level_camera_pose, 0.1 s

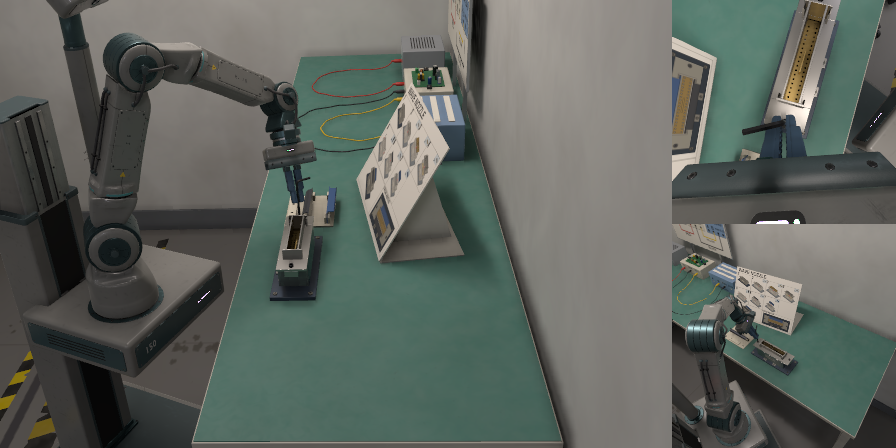R -124 787 1526, 15 89 -43, -95 1 -31, 5. Base. Camera 909, -2 49 87, 100 5 0
R469697632515589457405501469005 B500500500

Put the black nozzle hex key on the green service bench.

R469695631514589457405500469000
